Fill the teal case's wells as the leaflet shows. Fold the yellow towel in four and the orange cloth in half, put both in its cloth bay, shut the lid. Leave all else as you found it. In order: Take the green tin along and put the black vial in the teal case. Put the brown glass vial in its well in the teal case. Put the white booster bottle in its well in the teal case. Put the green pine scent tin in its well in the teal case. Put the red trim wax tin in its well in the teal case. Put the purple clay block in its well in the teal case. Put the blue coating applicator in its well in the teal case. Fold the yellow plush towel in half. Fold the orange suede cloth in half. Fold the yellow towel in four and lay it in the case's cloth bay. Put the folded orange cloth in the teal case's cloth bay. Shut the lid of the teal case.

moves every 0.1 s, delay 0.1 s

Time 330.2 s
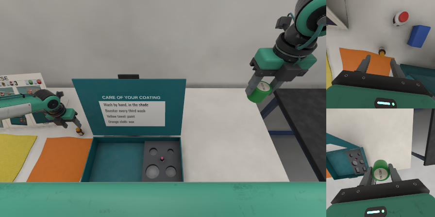C555 R568585322500600500600500500046e649524275 L384678345500600500600500502060e348568277 E500554

hold
hold
L501500500
L502500500
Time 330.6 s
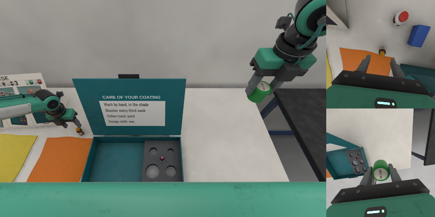C555 R568585322500600500600500500046e649524276 L385678345500600500600500502060e348568278 E500554

hold
hold
hold
hold
